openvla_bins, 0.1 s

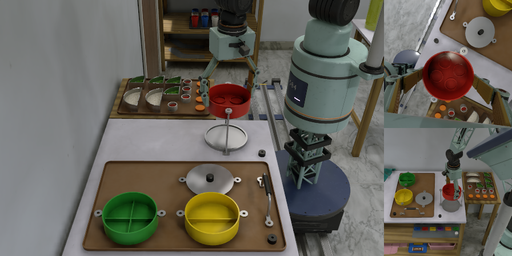R 123 -103 1316, 1 81 59, -95 20 -26, 148. Base. Camera 867, 0 -81 -59

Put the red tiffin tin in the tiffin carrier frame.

128 138 135 128 128 128 200 128 128 128
